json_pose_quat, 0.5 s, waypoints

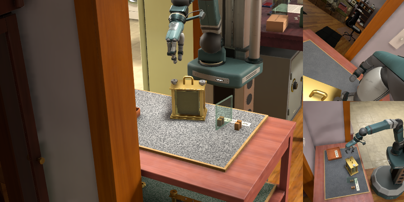R 623 200 246, 8 13 -99, 98 17 10, 14, tips 16 26 123, 16 67 124, 6 43 73. Base. Camera 2008 1218 897, -69 -58 -43, -62 78 -5
{"arm": {"position": [0.623, 0.200, 0.246], "rotation": [0.012, -0.640, -0.764, -0.076], "gripper": 0.014, "thumb": [0.016, 0.026, 0.123], "index": [0.016, 0.067, 0.124], "middle": [0.006, 0.043, 0.073]}, "base": [0.000, 0.000, 0.000]}

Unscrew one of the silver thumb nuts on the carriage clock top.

{"arm": {"position": [0.623, 0.206, 0.241], "rotation": [0.011, -0.638, -0.766, -0.078], "gripper": 0.021, "thumb": [0.015, 0.022, 0.124], "index": [0.015, 0.072, 0.125], "middle": [0.006, 0.043, 0.074]}}
